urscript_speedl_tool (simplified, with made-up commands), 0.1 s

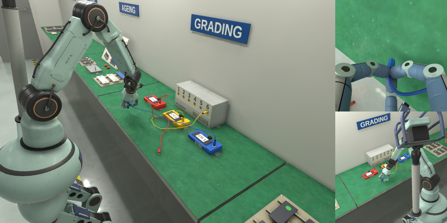R -223 619 1128, -22 87 45, 37 50 -78, 1, tips 0 -10 132, 6 3 133, -7 5 132. Base. Camera 686, 1 50 86, 100 -2 0

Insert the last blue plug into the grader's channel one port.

speedl(in_tool([0.007, 0.024, 0.035, 0.00, -0.34, -0.60]), a=5)
rq_move(255)
set_thumb([0.000, 0.000, 0.000])
set_index([0.000, 0.000, 0.000])
set_middle([0.000, 0.000, 0.000])
set_base([0.000, 0.000, 0.00])
